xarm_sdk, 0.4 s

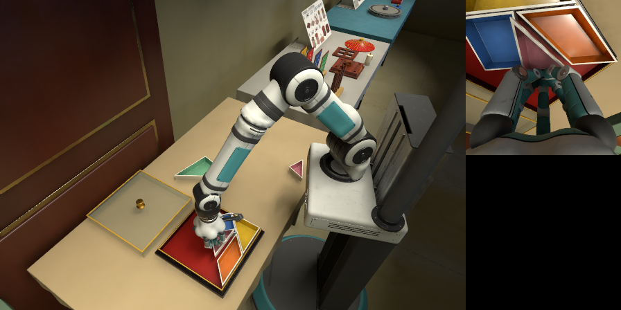R 454 243 859, -2 -2 -100, 55 83 -3, 2, tips 0 -14 146, 12 -6 146, 7 7 148, -1 2 148, -10 -3 148. Base. Camera 285 783 1805, 14 -71 -69, -98 -21 2
arm.set_servo_cartesian([454.3, 243.1, 859.2, -178.5, -0.4, 146.6])
arm.set_gripper_position(9)
arm.move_thumb(0.0, -13.9, 146.1)
arm.move_index(12.5, -6.0, 145.9)
arm.move_middle(7.2, 7.4, 148.1)
arm.move_ring(-1.3, 1.9, 148.4)
arm.move_little(-10.2, -3.3, 147.8)
base.move(0.0, 0.0, 0.0)

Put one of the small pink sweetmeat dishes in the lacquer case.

arm.set_servo_cartesian([453.7, 241.3, 834.3, -178.8, -0.2, 146.5])
arm.set_gripper_position(40)
arm.move_thumb(0.0, -3.8, 140.8)
arm.move_index(-0.6, 6.8, 136.7)
arm.move_middle(-6.5, -8.6, 134.0)
arm.move_ring(9.8, -13.3, 136.5)
arm.move_little(8.8, 2.9, 134.6)
base.move(0.0, -0.2, 0.0)
